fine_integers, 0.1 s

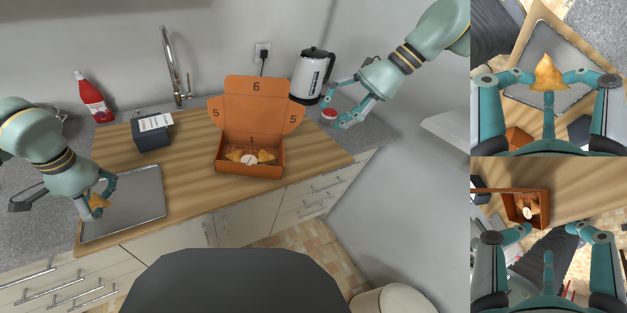R 525 -265 232, 8 50 -87, -60 -67 -44, 62, tips 0 -39 147, 34 20 147, -34 20 147. L 345 337 98, 1 0 -100, 9 100 0, 35, tips 0 31 133, 26 -15 132, -14 -7 132. Base. Head 0 47. Camera 104 1 524, 68 0 -73, 0 -100 0
52524,-26487,23206,-24780,8597,1281,6202,0,-3860,14661,3379,1956,14652,-3413,1966,14651,34471,33686,9784,1373,31320,-9,3539,0,3086,13255,2623,-1527,13201,-1406,-737,13201,0,0,0,-5,8185

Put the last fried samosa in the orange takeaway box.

52555,-26506,23177,-24772,8598,1289,6200,0,-3867,14658,3416,1987,14646,-3386,1944,14645,36937,29522,13142,4483,31040,-25,2040,0,2873,13176,2219,-1238,13052,-1004,-614,12984,-3,3,0,-30,8177
